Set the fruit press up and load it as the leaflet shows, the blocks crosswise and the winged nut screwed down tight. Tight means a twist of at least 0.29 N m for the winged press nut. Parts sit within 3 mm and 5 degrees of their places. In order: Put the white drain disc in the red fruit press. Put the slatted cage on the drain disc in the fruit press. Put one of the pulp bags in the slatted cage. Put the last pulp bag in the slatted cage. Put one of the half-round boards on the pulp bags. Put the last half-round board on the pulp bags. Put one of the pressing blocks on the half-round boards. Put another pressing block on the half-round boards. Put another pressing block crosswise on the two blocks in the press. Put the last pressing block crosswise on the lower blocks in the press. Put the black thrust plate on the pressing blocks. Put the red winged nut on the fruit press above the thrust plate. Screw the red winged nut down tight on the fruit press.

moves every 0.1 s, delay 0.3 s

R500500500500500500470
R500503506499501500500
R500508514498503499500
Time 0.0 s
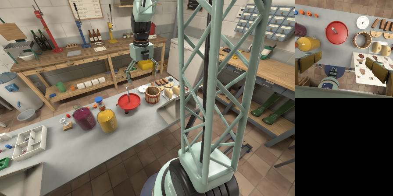C544 R491611414500600500586500551176e519451328

R500516526496506497500
R499522535494509497500
R499527541493511497500
R500529543492511497500
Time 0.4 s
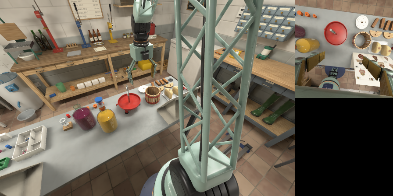C544 R491614418501600498588500548149e518452332

R500529543493511497500
R500530543493511497500
R499530542494511498500
R499532543494511498500
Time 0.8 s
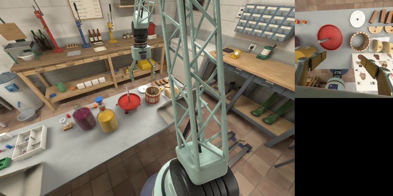C544 R490625436505599485594501533146e513466356

R500531541494511498500
R499532540494510499500
R499532538494510500500
R500532537494510500500
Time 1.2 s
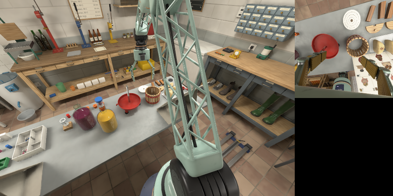C544 R490637454505596472599500517146e510487380

R500532535494510500500
R499532533495510501500
R499532531495510501500
R500532527495509502500
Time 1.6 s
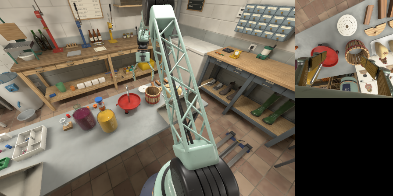C544 R490651470501592460600499502146e510512401

R500533525495508502500
R499532522495509502500
R499532518495509502500
R500529512496507502500
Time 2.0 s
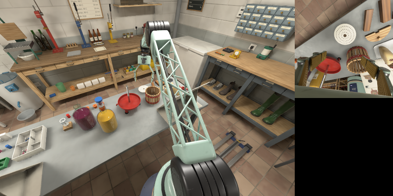C544 R489664483495587452599499488146e512540416

R500522506497505502500
R499513502
hold
hold
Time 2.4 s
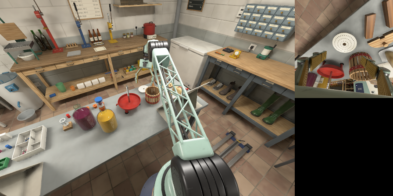C544 R489677490488583446597499477146e516566424

hold
hold
hold
R500500500
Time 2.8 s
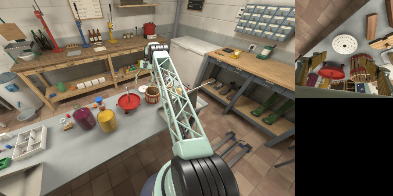C544 R489679490487583446597500476146e516571426

hold
hold
R500509503500501500500
R500518505
R500525504
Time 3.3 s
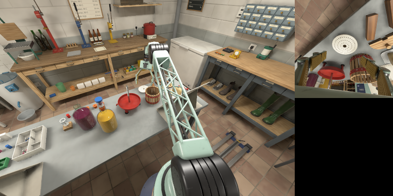C544 R489679490486583446597500476146e517570425

R500525501
R500520501
R500514500500500500462
R500507500
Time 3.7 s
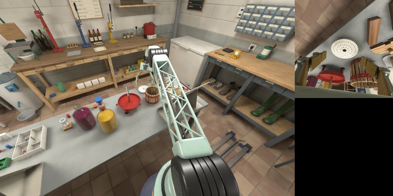C544 R489687492486583446597500475146e517577427

R499505500
hold
R500500500
hold
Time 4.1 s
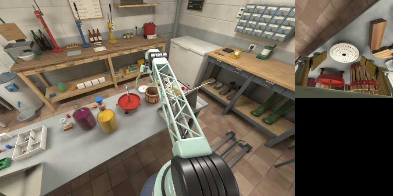C544 R489692492486583445597500475137e517583427

hold
hold
hold
R500489500
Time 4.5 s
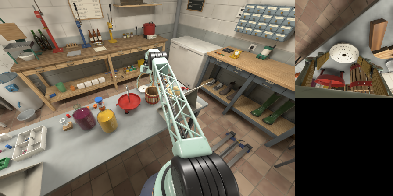C544 R489692492486583446597500475122e516583427

R500477500
R499462499
R498452497
R497447493
R495447489
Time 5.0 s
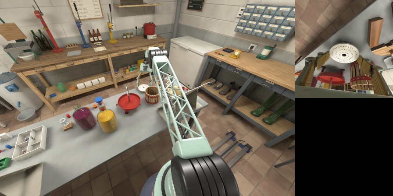C544 R489686492486583446597500475122e517579427

R491450485
R489451481
R486453476
R484456471
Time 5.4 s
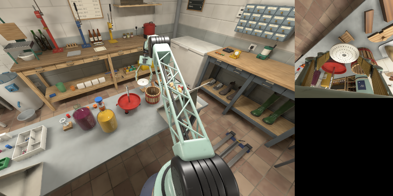C544 R487664488486583447597500475122e516559423

R482461467
R481465464
R479470461
R477474459
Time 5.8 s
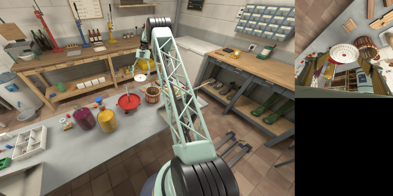C544 R481644477486584447597500475122e513536414

R476479457
R475483456
R476489455
R476493455
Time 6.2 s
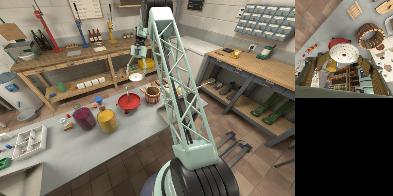C544 R472632459486583447597500475122e509514402

R478497460
R481501467
R488505478
R493506487
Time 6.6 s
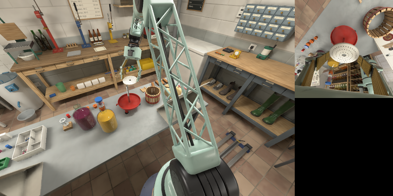C544 R462628440486583447597500475122e503499389

R497504495
hold
hold
hold
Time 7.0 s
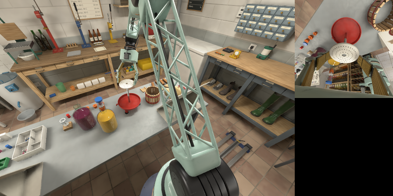C544 R457630431486583446597500475122e500494384

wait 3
R499506499
R499512498
R499517499
R500520500501500500500
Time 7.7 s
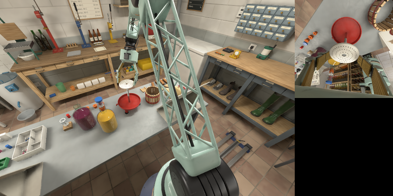C544 R457630431486583446597500475122e500494384

R500530500
R501539499
R500544500
R500544501
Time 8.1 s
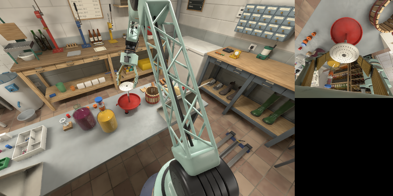C544 R457637431486583445597500475122e499497387

R500545500
R500545500
R500541500
R501535500
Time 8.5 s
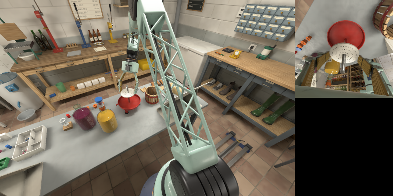C544 R457655431486582445597500476122e497507394

R501527500
R500520500
R500514500
R500511500
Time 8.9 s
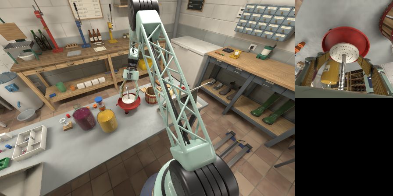C544 R457673431486582445597500476122e494518400

R500506500
hold
hold
hold
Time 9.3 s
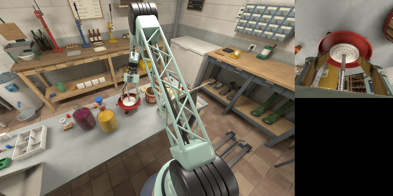C544 R457680431486583446597500475122e494522402

R500500500500500499517
hold
hold
hold
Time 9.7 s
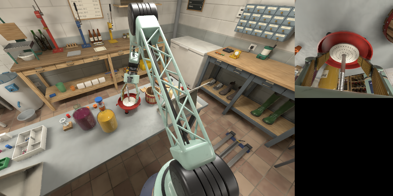C544 R457681431486583446597500475122e494522402

hold
hold
hold
hold
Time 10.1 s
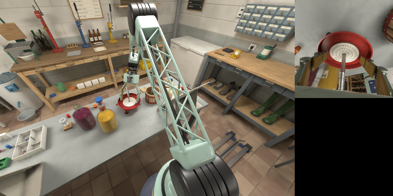C544 R457681431487583446597499475140e493522402

R502490501502501500500
R505479502505503499500
R513468505508504498500
R523465510510504497500
R534467514511505496500
R540474517512505495500
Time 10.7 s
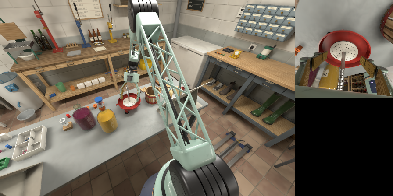C544 R458677431486585449596500473140e495517400

R544483519512505495500
R546488519512505495500
R548493520511505494500
R547497520511505493536
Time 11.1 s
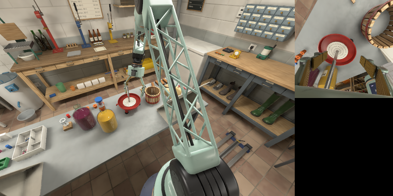C544 R471663437487593465594500466140e505498389

R547501520512505493500
R546502519512505492500
R540505517510504493500
R532508514508503494500
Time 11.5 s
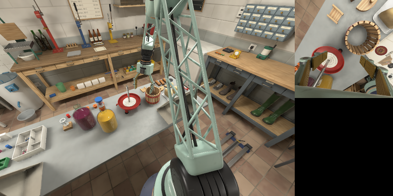C544 R492660445490598482591501458140e516489384

R521508510506502495500
R512507505504501496500
R505505502
R501502501502500498500
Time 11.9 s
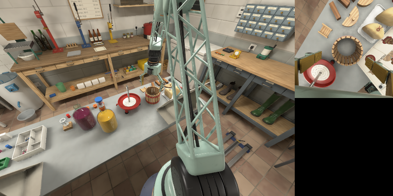C544 R509662453496600496588501452176e523486382

hold
R500500500
hold
hold
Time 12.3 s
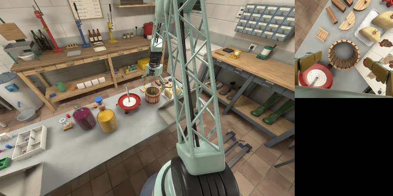C544 R512663454499600500587501451176e523486382

hold
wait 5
R500510499
R500520499
R500526500
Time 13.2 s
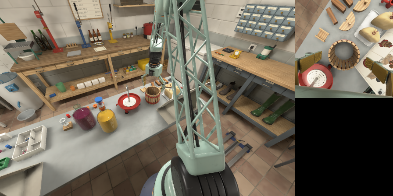C544 R512663454500600500587500451176e523486382

R500524499
R500519499500500499500
R500514500500500499460
R500507500
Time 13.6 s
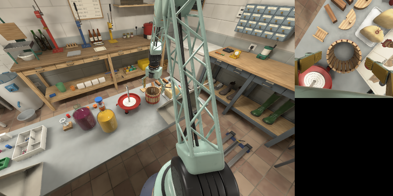C544 R512671454500600500587500451176e522490386

R500503500
hold
R500501500
hold
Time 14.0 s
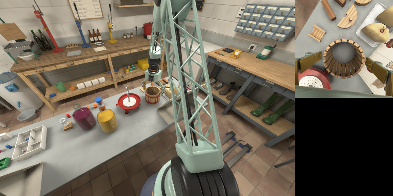C544 R512677454501600500587499451175e521494389

hold
hold
hold
R500490500
R499478500
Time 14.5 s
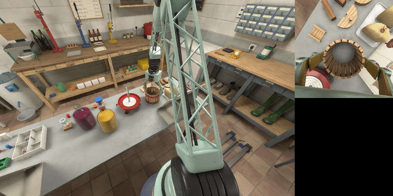C544 R512677454501600500587499451150e521494389

R497462498
R493451498
R488448495
R484449494
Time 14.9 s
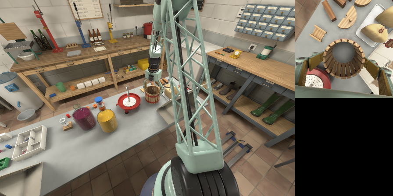C544 R512673454501600500587499451150e522492387

R481452493
R478452492
R475453491
R474454490
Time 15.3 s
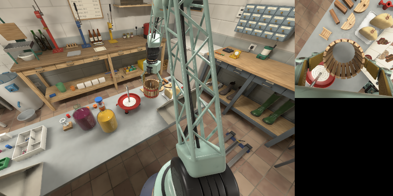C544 R508652452501600501587500451150e521479374

R472456489
R469459488
R466461487
R464464486
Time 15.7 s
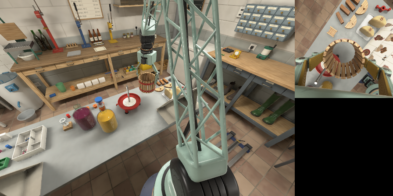C544 R497632448501600501587499451150e517469361

R461470484
R457478483
R456494483
R458512484
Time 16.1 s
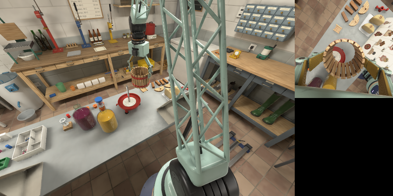C544 R483616442501600501587499451150e512463350

R466530487
R476541490
R485548494
R491550496
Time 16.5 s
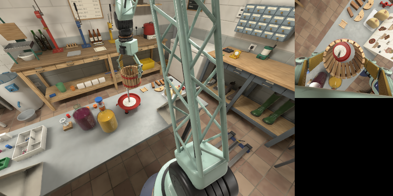C544 R465613434502600500587498451150e504462345

R495551498
R498550499
R499543499
R500535499
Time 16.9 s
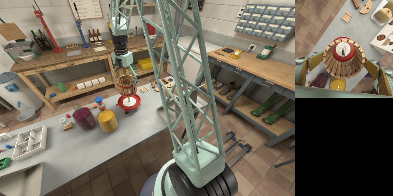C544 R457633431501600500587499451150e496469353

R500523500
R501514500
R501505499
hold
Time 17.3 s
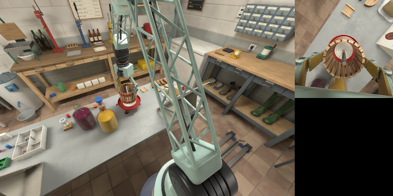C544 R457652431501600500587499451150e491478363

hold
hold
hold
hold
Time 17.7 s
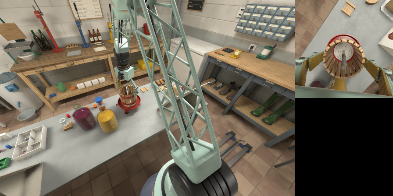C544 R457656430501600500587500451150e490480365

hold
R500504501
R499509501499500499500
R499512501
R500511500
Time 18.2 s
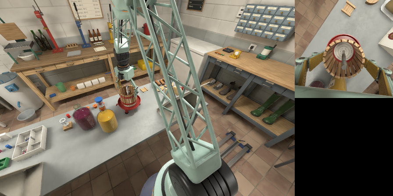C544 R457657430501600500587499451150e490480365

R501508500
R500506500
R500503500
hold
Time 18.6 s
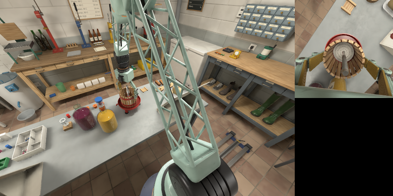C544 R457662431502600499587498451150e488483368

hold
hold
R500500500
R500502500500500500520
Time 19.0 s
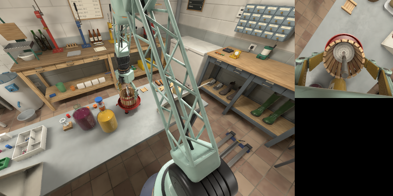C544 R457663431501600500587499451150e488484369

hold
R500501500
hold
hold
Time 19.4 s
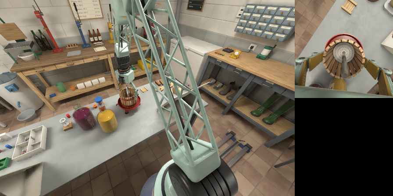C544 R457663431501600500587499451154e488484369

hold
R500490500
R502478500
R510470503500502500500
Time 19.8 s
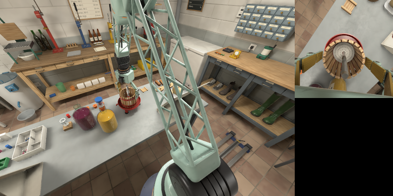C544 R457664431501600499587499451170e488484369

R520470508500503500500
R535481512499505500500
R546493516499506500500
R551501518499507500500
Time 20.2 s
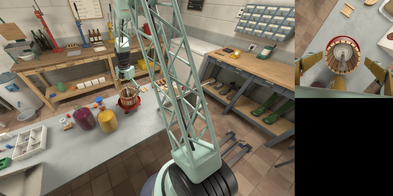C544 R460654432501600500586499450170e491479365

R551502517500507499500
R551502517500507499500
R551503518500507499460
R552504518501507498460
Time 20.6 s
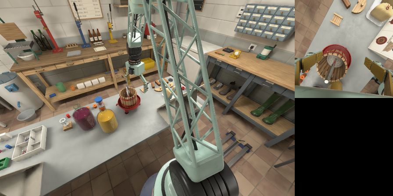C544 R479651439500600499581500442170e503477366

R551504517501506498460
R551505517501506498460
R551505518501507499473
R551506518501507499500
